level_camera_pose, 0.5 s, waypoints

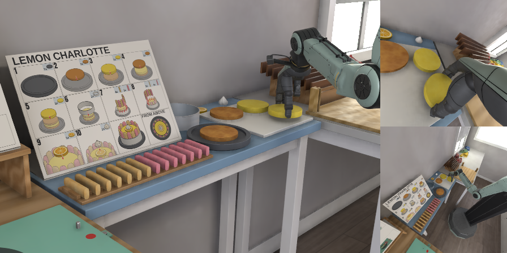R 314 444 1534, 0 100 0, 1 0 100, 101, tips 20 -2 149, 31 119 151, 8 117 150, -14 48 74. Base. Camera 486, 1 32 95, 100 -2 0
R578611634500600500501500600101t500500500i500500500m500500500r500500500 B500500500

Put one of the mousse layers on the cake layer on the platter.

R560603617500600500501500600086t500509501i499498500m500491500r500502495
